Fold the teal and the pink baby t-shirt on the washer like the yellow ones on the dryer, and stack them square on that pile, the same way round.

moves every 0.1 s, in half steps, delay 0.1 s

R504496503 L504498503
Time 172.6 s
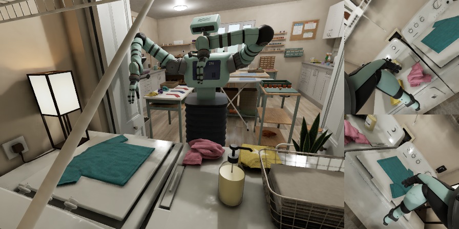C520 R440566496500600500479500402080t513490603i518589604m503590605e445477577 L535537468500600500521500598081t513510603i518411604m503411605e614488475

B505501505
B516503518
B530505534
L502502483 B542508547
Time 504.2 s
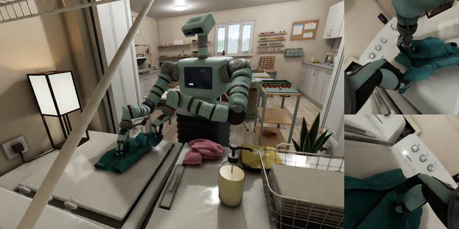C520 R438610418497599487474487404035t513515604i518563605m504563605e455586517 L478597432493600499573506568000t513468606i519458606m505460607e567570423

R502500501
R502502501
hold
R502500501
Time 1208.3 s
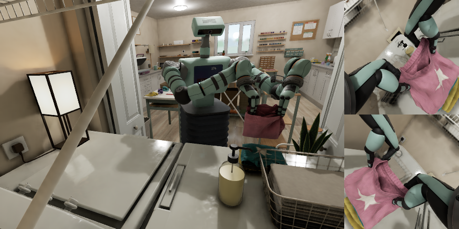C520 R581565413505599487494487401001t514526605i518540605m504539606e511552452 L605565404488599493558513581001t512473605i518459605m505459605e649562482

R500502502500502500500e498492498 L498502500
R498498502 L498498502500500500500
hold
hold
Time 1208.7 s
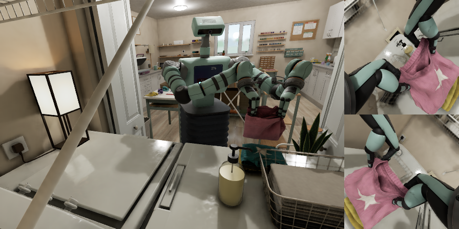C520 R581566412505599488493488401001t514526605i518540605m504539606e511552452 L605566404488599494559512580001t512473605i518459605m505459605e648562482

hold
hold
R495496503
R493496503 L496496501
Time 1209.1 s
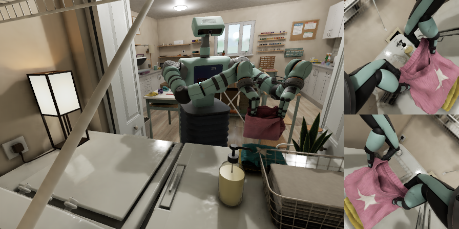C520 R581566412505599488493488401001t514526605i518540605m504539606e511552452 L605566404488599494559512580001t512473605i518459605m505459605e648562482

hold
hold
hold
R498502502 L495502503
R498506502 L496506501
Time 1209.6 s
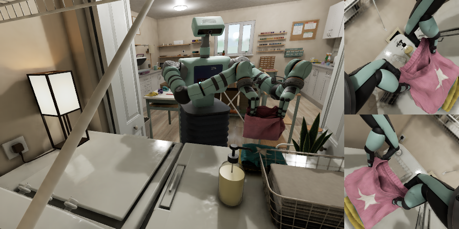C520 R581566412505599488493488401001t514526605i518540605m504539606e511552452 L605566404488599494559512580001t512473605i518459605m505459605e648562482

R496506501502500498500 L496508501
R496506501 L496508501
R496510501 L494508501502500498500
R496510501 L494510501
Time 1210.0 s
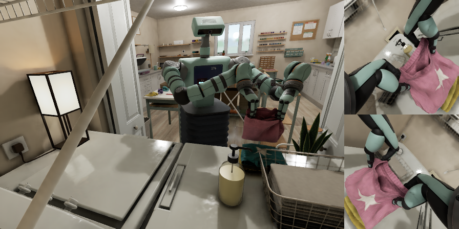C520 R580568412505599489493489401001t514526605i518540605m504539606e510553452 L604568403488599495559512580001t512473605i518459605m505459605e648564482

R494510501500500498500 L496510499
R494512499 L496512497
R493512493 L493512495
R492512489 L491512491
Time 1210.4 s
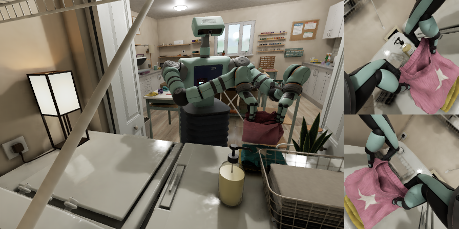C520 R580572412506599489493489401001t514526605i518540605m504539606e509555453 L604572403488599495559511580001t512473605i518459605m505459605e647565482

R492512487 L492512487
R490512484 L490512482
R490512482 L490512482
R490514484 L492512485
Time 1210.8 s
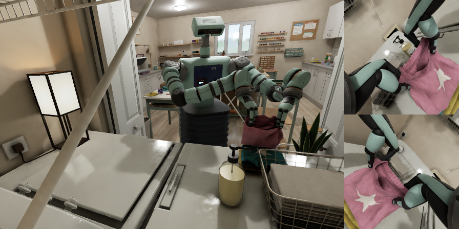C520 R578575408506599489493489401001t514526605i518540605m504539606e507555453 L602575399488599496559510580001t512473605i518459605m505459605e644565481

R490512484 L492512487
R492512487 L492512487498500500500
R494512489498500502500 L492512487496500501500
R492512489496500501500 L492512487
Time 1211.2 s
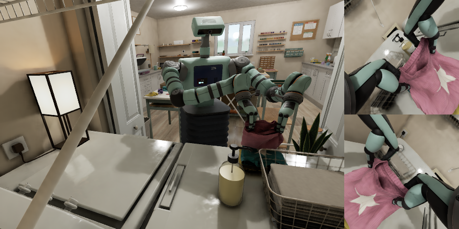C520 R577579404506599489493489401001t514526605i518540605m504539606e506556453 L601579395488599495559511580001t512473605i518459605m505459605e641565480

R492512487 L494510489
R494512489498500500500 L494510489496500499500
R493510491 L493510491
R493510491498500502500 L493510493498500502500
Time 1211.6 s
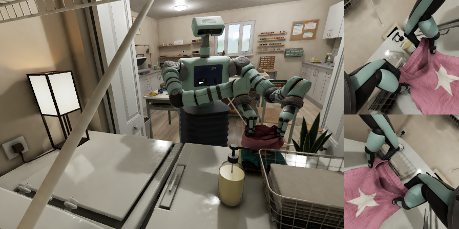C520 R575582401505599487493487401001t514526605i518540605m504539606e504556453 L599582392488599493559513580001t512473605i518459605m505459605e639566479

R495510491496500501500 L493510493498500502500
R495510493 L495510493496500501500
R495508495496502499500 L497510493
R495508495496502501500 L497508495496500499500
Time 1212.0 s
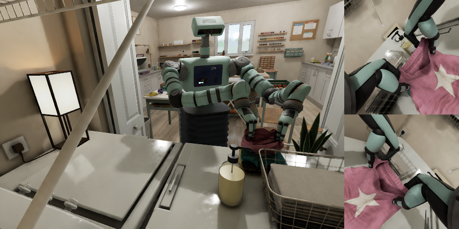C520 R574585398504599485493485401001t514526605i518540605m504539606e504557453 L598585390487599491559515580001t512473605i518459605m505459605e637567479

R497508495 L495508495496500501500
R498508498498500500500 L497508495
R496508497498500500500 L498506498498500500500
R496506497498500502500 L498504500
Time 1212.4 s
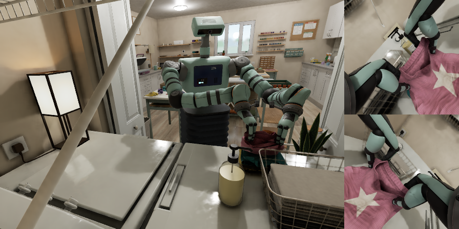C520 R574587397504598483493483402001t514526605i518540605m504539606e504558453 L598587388486598489558517579001t512473605i518459605m505459605e636567479

R496504499 L496504499498500500500
R498502500498500500500 L498504500498500502500
R498500500
hold
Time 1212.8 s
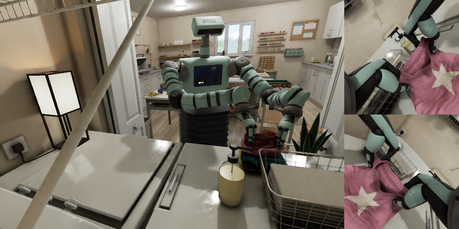C520 R574589396503598482493482402001t514526605i518540605m504539606e504558453 L598589387485598488558519579001t512473605i518459605m505459605e635568479

hold
hold
hold
L498496502
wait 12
R498500502 L498498502
R498502502498500502500 L498502502498500500500
R498504500 L498504500
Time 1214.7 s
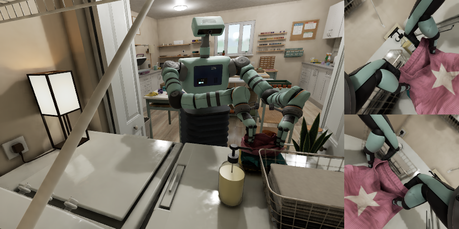C520 R574589396503598482493482402001t514526605i518540605m504539606e504558453 L598589387485598488558519579001t512473605i518459605m505459605e635568479

R498504500496500501500 L498504498498500502500
R496506499 L496506497496500501500
R496506497496500501500 L496508499
R496508497496500501500 L496508499496500501500
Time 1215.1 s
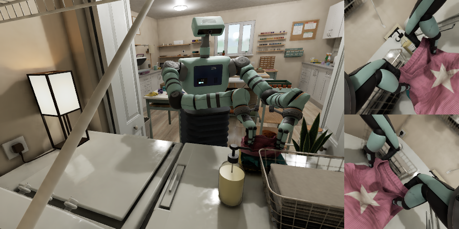C520 R573591395502598479494479402001t514526605i518540605m504539606e503559454 L597591386485598486558521579001t512473605i518459605m505459605e634569479

R498508498496500501500 L498508498496500501500
R496510497496500501500 L498510498496500501500
R496510499496500501500 L498510500496500501500
R498510500 L498508500
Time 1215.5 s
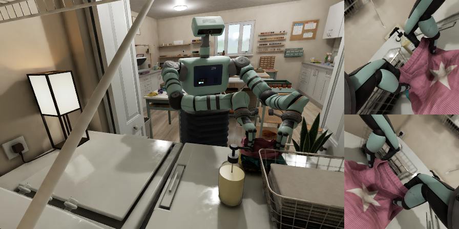C520 R573593394501597476494476403001t514526605i518540605m504539606e504560454 L597594385484597483558523578001t512473605i518459605m505459605e634570480

R498510500498500502500e500496498 L498508500496500499500
R498508502 L498508502
R498506500498500500500 L498508502498500502500
R498506500496500499500 L498504502
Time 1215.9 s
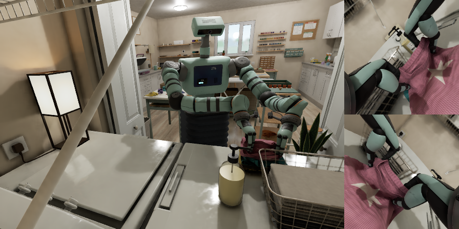C520 R573596394499597474494474403001t514526605i518540605m504539606e503560454 L597596385484597481558525577001t512473605i518459605m505459605e633572480

R498504502 L498504502
L498502502498500500500
hold
hold
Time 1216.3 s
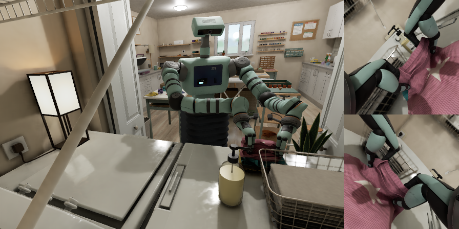C520 R573598393500596473494473404001t514526605i518540605m504539606e503561454 L597598384483596480558526577001t512473605i518459605m505459605e633572481

Rt502527489m500492495
R498498502498500502500t501519493i499491496m499499497 L499496504498500502500t502480492i499509495m499501497
Rt500504498i500509501m499513501 Lt501496498i500492501m499489500
R500498502498500502500t499493500i501518501m500518500 L500496502498500502500t500508499i500483500m499486500
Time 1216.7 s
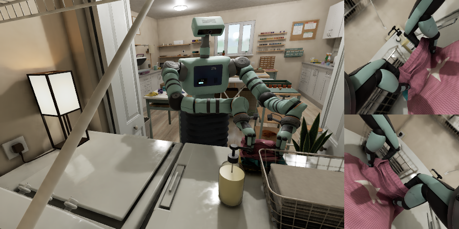C520 R572598393499596472495472404001t514527605i520541605m503541605e503561454 L597598384482596479558528577002t513471605i518457606m504457605e633573481

Rt499490500i499518500m501516500 L500496502t500512500i499481500m499483501
R500496502498500500500t499490500i498515499m501512499 L499496504498500502500t500512500i499486498
R498496502496500501500t500495500i498507499m500506500 L499496504496500501500t500506500i500495499m500494500
R497496504496500501500t500499500i499502500 L500496502494500501500t500502500
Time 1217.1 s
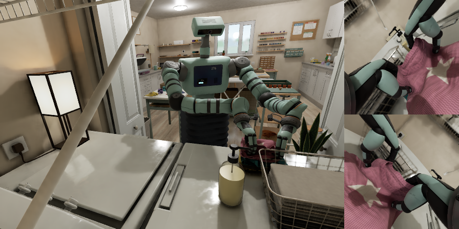C520 R573598393498596471495471405029t513518604i518560605m504559605e504561454 L597598384481596477557530576030t513481604i518439605m503440605e633573482

R498496502494500501500 L500496502494500501500i500501501
R498498500492500503500 L498496500493500503500
R496498499492500503500 L498496500492500503500
R496496499492500503500 L500496500492500503500
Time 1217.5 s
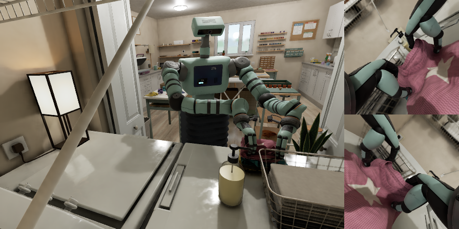C520 R572598393497594466495466406030t513518604i518561605m503561605e504561455 L597597384480594472557534575031t513482604i518439605m504439605e633575483

R496496499492500503500 L500496498492500503500
R496496499492500503500 L498496498492500503500
R494496501493500503500 L498496498492500503500
R494496501493500503500 L500496498493500503500
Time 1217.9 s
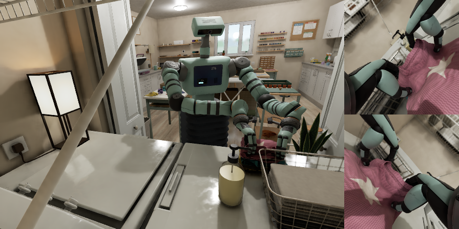C520 R572598392495592460496460408030t513518604i518561605m503561605e504562455 L597597383478592467556540572031t513482604i518439606m504439605e633576484

R493496503 L502496500496500501500
R493494505498500500500 L504496499
R489494505498500500500 L507494497
R487494504 L508492497
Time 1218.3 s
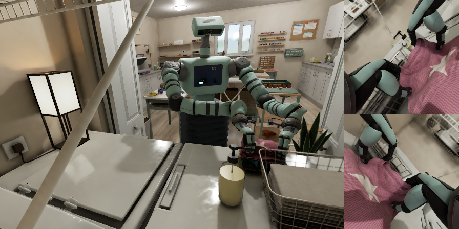C520 R570597392494590458497458410030t513518604i518561605m503561605e503562455 L598597382477590464556543571031t513482604i518439606m504439605e633577484

R487494506 L510492497498500502500
R487492508498500502500 L512492498
R485492506 L512492500
R485494506 L512492500
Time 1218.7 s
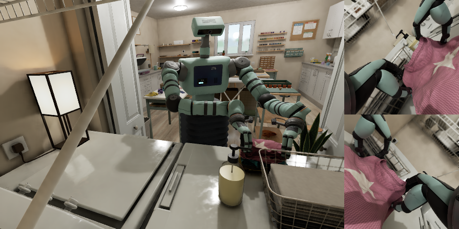C520 R568596393493590457497456410030t513518604i518561605m503561605e500563455 L600596381476590463555544571031t513482604i518439606m504439605e634576484

R485494508 L512492500
R485492508 L512492500
R485492508502500498500e484494496 L512492500500500498500
R484492510 L514492500502500498500
